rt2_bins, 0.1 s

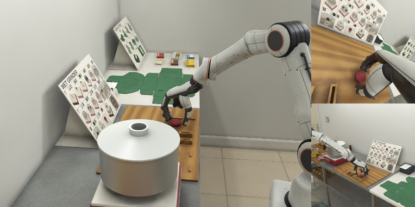R 599 -412 819, 0 0 -100, 94 -33 0, 63, tips 21 24 176, 33 109 178, 9 109 178, -14 57 93, -30 55 85. Base. Camera 264 991 1541, 27 -87 -41, -95 -30 1

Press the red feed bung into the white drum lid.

0 128 128 127 128 128 128 137 128 128 128 128 128 128 128 128 128 128 128 128 128 128 128 128 128 128
